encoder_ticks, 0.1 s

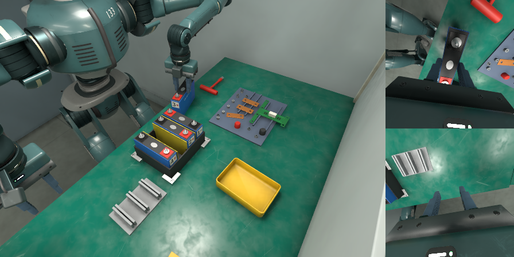R joints 102 75 -90 110 -84 99 -150, 400 -372 991, 0 0 -100, 8 -100 0, 46. L joints 98 55 -105 140 -92 81 13, 287 179 900, -2 -1 -100, 94 33 -2, 39. Torso joints 356. Base. Camera 791 -312 1425, -47 49 -73, 76 65 -4
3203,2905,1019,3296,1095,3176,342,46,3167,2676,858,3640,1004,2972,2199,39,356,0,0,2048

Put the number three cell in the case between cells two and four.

3203,2907,1019,3298,1094,3175,342,46,3213,2679,906,3642,1083,3008,2194,29,356,0,0,2048
